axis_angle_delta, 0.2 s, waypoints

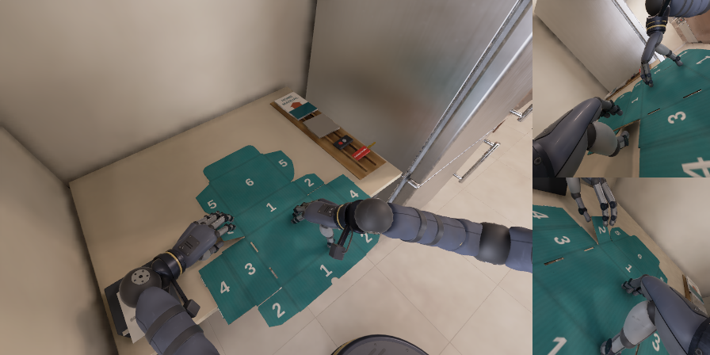R 549 -9 815, 3 0 -100, 97 24 3, 96, tips 16 -11 122, 21 106 124, 4 105 125, -13 107 122, -28 104 102. L 663 211 840, 18 -46 -87, -24 84 -49, 44, tips 17 -41 121, 21 -94 125, 4 -106 126, -12 -107 122, -28 -105 102. Base. Camera 361 271 1474, 50 -35 -79, -59 -81 -2

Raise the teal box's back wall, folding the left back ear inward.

right position: -0.1 -0.3 -1.6; rotation: -0.24 0.97 -0.05 2.5; thumb: 0.0 0.3 0.1; index: 0.0 0.1 0.0; middle: 0.0 -0.1 0.1; ring: 0.0 0.0 0.0
left position: 2.1 -1.4 0.0; rotation: 0.75 -0.58 -0.33 2.4; gripper: 4.4; thumb: 0.0 0.0 0.0; index: 0.0 0.0 0.0; middle: 0.0 0.0 0.0; ring: 0.0 0.0 0.0; little: 0.0 0.0 0.0
base: 0.0 0.0 0.0
